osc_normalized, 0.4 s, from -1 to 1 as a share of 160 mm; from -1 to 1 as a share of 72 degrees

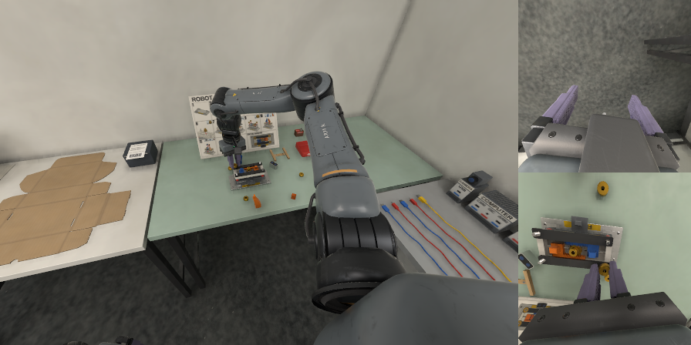R 339 -699 891, 0 0 -100, 80 61 0, 20. L 488 -49 775, 0 0 -100, 0 -100 0, 94. Base. Head -84 44. Camera 169 -82 1447, 8 -72 -69, -99 -10 0

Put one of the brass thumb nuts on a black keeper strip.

[0.000, 0.000, 0.000, 0.000, 0.001, -0.442, 1.00, 0.000, 0.000, 0.000, 0.000, 0.000, 0.000, -1.00, 0.000, 0.000, 0.000, 0.000, 0.000]
